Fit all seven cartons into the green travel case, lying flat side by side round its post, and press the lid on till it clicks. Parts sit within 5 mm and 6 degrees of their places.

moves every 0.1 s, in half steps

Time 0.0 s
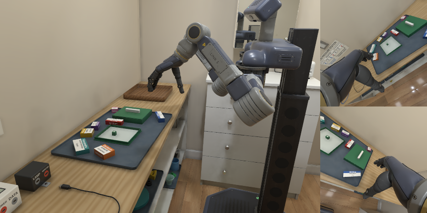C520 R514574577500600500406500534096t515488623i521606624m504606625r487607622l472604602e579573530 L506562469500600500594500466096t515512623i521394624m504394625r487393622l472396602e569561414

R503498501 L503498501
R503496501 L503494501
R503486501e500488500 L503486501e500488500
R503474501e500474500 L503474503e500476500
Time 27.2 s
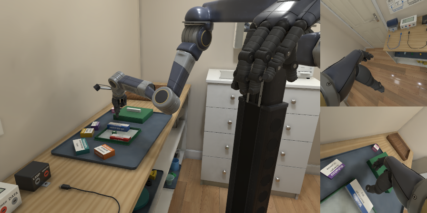C520 R442618551501600500481500598060t515509624i524584626m506584625r490540564l478539559e506575473 L540523339500600500589500546096t515512623i521394624m504394625r487393622l472396602e624521348

R489500549501464502500r500500502
R489500549501462502500
R489500549500462500500
R489500549500462500500
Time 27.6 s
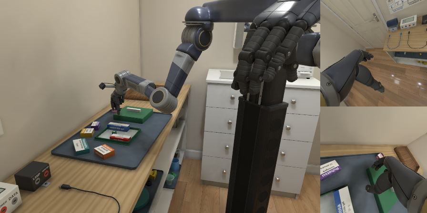C520 R439618561500600500454500589060t515509624i524584626m506584625r490540566l478539559e504578480 L540523339500600500589500546096t515512623i521394624m504394625r487393622l472396602e624521348

R489500549500462500500
R491500549500462500500
R491500549501462502500
R489500549501462502500
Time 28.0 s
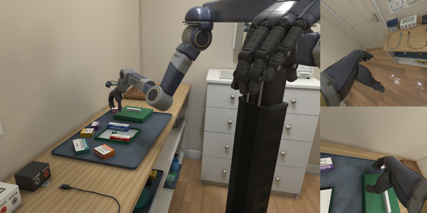C520 R436618571500600500431500572060t515509624i524584626m506584625r490540566l478539559e499579490 L540523339500600500589500546096t515512623i521394624m504394625r487393622l472396602e624521348

R489500549500462500500
R489500549500462500500
R491500549500462500500
R488498547501462502500
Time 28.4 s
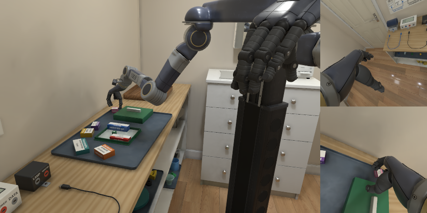C520 R434618582501600500413501550060t515509624i524584626m506584625r490540566l478539559e493576502 L540522339500600500589500546096t515512623i521394624m504394625r487393622l472396602e624521348

R488498547501462502500e468474561
R491500549500462500500
R489500549500464500500
R490504547500464500500
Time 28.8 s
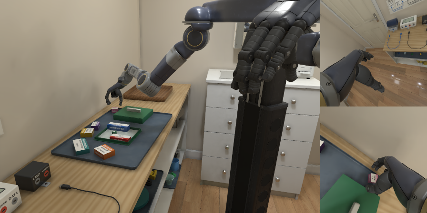C520 R431618592501600500403501524060t515509624i524584626m506584625r490540566l478539559e487570517 L540522339500600500589500546096t515512623i521394624m504394625r487393622l472396602e624521348

R491510544500462500500
R492516541501464502500
R494516530501468502500
R498510518500476500500
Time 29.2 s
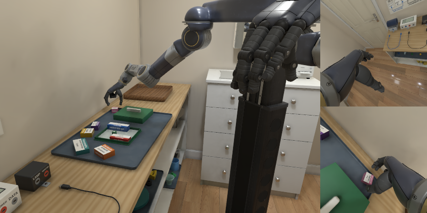C520 R429622600501600500400501498060t515509624i524584626m506584625r490540566l478539559e487564534 L540522339500600500589500546096t515512623i521394624m504394625r487393622l472396602e624521348

R499504509500488500500
R501500502
hold
hold
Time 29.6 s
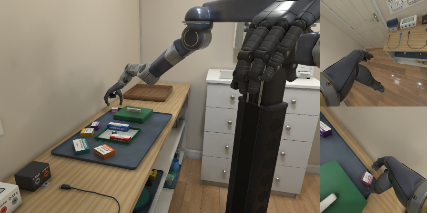C520 R429622601501600500400501495060t515509624i524584626m506584625r490540566l478539559e487562537 L540522339500600500589500546096t515512623i521394624m504394625r487393622l472396602e624521348

hold
hold
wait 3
R502512499500498500500t500505500i500495500m500495500
R504526499
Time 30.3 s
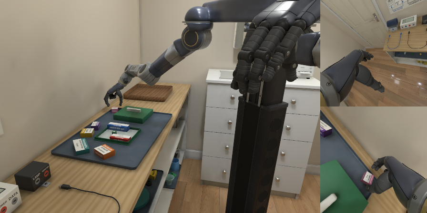C520 R429624600501600500400501495055t515511624i524582626m506582625r490540566l478539559e487562538 L540522339500600500589500546096t515512623i521394624m504394625r487393622l472396602e624521348

R504528500t500505500i500495500m500495500
R503522501t500504500i500495500m500495500
R500514500501500502500t500504500i500495500m500495500
R502508499t500504500i500495500m500495500
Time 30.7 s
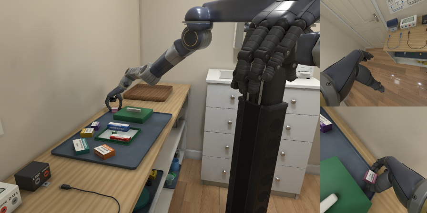C520 R429629600500600500400500495044t515517624i524575626m506575625r490540566l478539559e488563539 L540522339500600500589500546096t515512623i521394624m504394625r487393622l472396602e624521348

R502506499t500504500i500494500m500495500
Rt500504500i500494500m500495500
Rt500504500i500494500m500495500
R503498501t500504500i500494500m500495500
